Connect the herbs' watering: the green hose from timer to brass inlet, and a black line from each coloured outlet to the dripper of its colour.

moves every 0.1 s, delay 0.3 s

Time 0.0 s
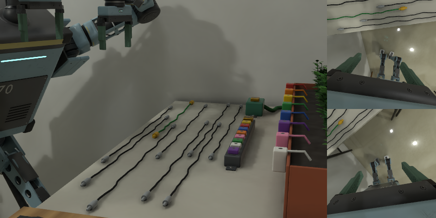C513 R417524573500600500440500420110e369492517 L461534625500600500440500420110e482502697

hold
R500498500e504503499 L500498500
R500492500e511508498 L500492500e505504495
R499485500e515507498 L500486500e508504491
R500480500e515502500 L500480500e506497491
R500475501499500499500e514497503 L499475500500500499500e503491492
R499476501e511494504 L499475501e502490493
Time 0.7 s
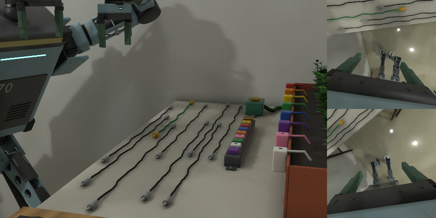C513 R416520573500600500440500420110e373494517 L461530625500600499440500420110e484503695

R500480500e506491503 L500479501e501489496
R500484500e502488501 L500484500e501489497
R500481500e499483502 L500481500500500500500e500487497
R500480500e498481502 L500480500e500486497
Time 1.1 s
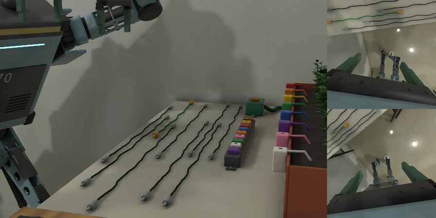C513 R416510574501600499440500420110e377491518 L461520626501600499440500420110e485498692

R500480501e497480502 L500480500e500485497
R500479500e497479502 L500479500e499484497
R500478500e496479502 L500479500e498483498
R500480500e496480502 L500481499e498483499
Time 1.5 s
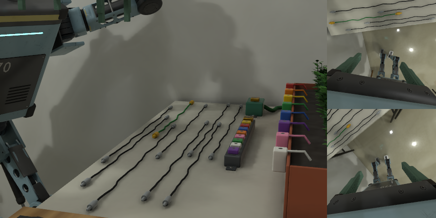C513 R416501574501600499440500420110e376483519 L461511626501600499440500420110e485492690

R500483500e496481502 L500482500e497482501
R501486499e496484501 L501486500e497483502
R501492499501500501500e497489500 L501493500e498488503
R501499499 L501499499501500501500e499494503
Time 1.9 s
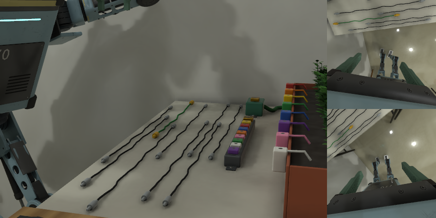C513 R416492574501600499440500420110e375474520 L461502626501600499440500420110e484484690

hold
L500500500500500500500
hold
R500498501
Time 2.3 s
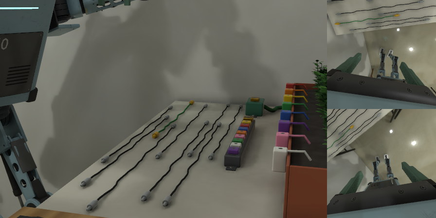C513 R417491573500600500440500420110e374471520 L461501625500600500440500420110e483481691

R500499501501501501460 L501500499499499499460
R499501502504504504460e497496500 L503502496499498496460
R498503504507507508460e492492499 L506504493498496493460e498492501
R496504506512511513460e489489498 L510505490496493488460e494484504
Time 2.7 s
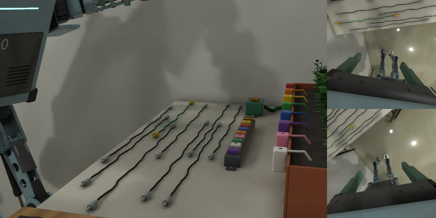C513 R417490574500600501440500420104e374471520 L461501625501600499441500419104e483481691

R495506509516514516460e489493496 L515507488494492484460e493481507
R495507511520517518467e494507492 L519510486492493481467e493483507
R496507512524519520500e498522488 L524512486491495478500e495489505
R498506513525519521500e497529485 L526512488492498476500
